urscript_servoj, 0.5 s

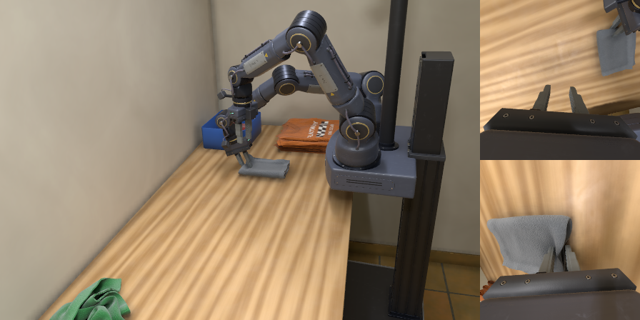R joints -31 91 -50 52 -142 -78 87, 528 -46 19, -37 -2 -93, 93 5 -37, 20. L joints 7 24 18 104 -32 60 7, 443 200 252, 0 0 -100, -34 -94 0, 37. Torso joints 576. Base. Camera -42 1522 809, 33 -85 -41, -94 -33 -5
servoj([-0.5348, 1.5855, -0.8658, 0.9042, -2.4845, -1.3616, 1.5112]) # right
rq_move(208) # right
servoj([0.1241, 0.4274, 0.3149, 1.8097, -0.5542, 1.0546, 0.1281]) # left
rq_move(168) # left
set_torso([0.576])
set_base([0.000, 0.000, 0.0000])

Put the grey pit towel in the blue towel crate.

servoj([-0.4961, 1.6154, -0.8603, 0.8256, -2.4932, -1.4546, 1.5300]) # right
rq_move(241) # right
